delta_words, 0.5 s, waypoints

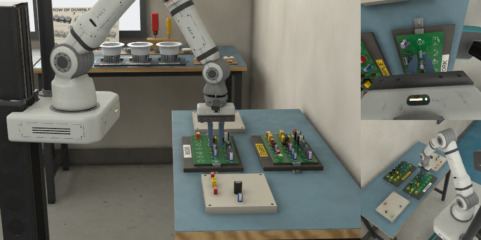R 104 610 1744, 0 100 0, -100 0 -2, 18. Base. Camera 680, 0 29 96, 100 1 0

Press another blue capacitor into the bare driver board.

R right 29 up 15 near 196 tipaway 0 open 10
